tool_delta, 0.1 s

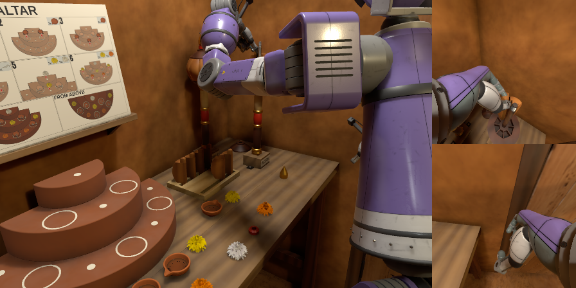R 509 494 1054, -26 91 31, 77 0 64, 30, tips 16 16 107, 16 78 108, 6 43 74, -10 40 66. L 145 120 1218, 64 77 4, 16 -9 -98, 2, tips 17 -35 124, 16 -59 125, 7 -45 62, -10 -43 56. Base. Camera 562, -1 37 93, 100 2 0

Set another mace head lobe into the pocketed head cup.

R500500500500500500501t499501500i500500500m500500500r500500500 L500500500500500500498t500501500i500499500m500500500r500500500 B500500500
